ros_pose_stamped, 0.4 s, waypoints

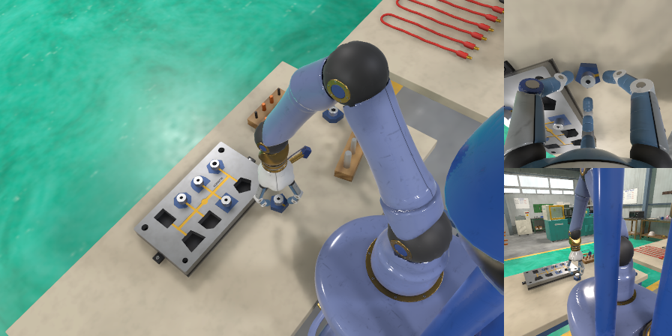R 409 -4 906, 0 0 -100, -68 73 0, 51, tips 0 -33 146, 29 17 147, -29 17 147. Base. Camera -5 428 1965, 41 -36 -84, -76 -64 -10
pose: {position: {x: 0.4091, y: -0.0042, z: 0.9056}, orientation: {x: 0.368, y: -0.930, z: -0.001, w: 0.001}}
gripper: {position: 0.0508}
thumb: {thumb_x: 0.0000, thumb_y: -0.0332, thumb_z: 0.1465}
index: {index_x: 0.0289, index_y: 0.0169, index_z: 0.1467}
middle: {middle_x: -0.0291, middle_y: 0.0167, middle_z: 0.1468}
base: {forward: 0.0000, left: 0.0000, turn_left: 0.000}

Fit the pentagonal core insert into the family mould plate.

pose: {position: {x: 0.4100, y: -0.0042, z: 0.8867}, orientation: {x: 0.367, y: -0.930, z: -0.001, w: 0.000}}
gripper: {position: 0.0210}
thumb: {thumb_x: 0.0000, thumb_y: -0.0214, thumb_z: 0.1455}
index: {index_x: 0.0169, index_y: 0.0093, index_z: 0.1447}
middle: {middle_x: -0.0165, middle_y: 0.0090, middle_z: 0.1449}
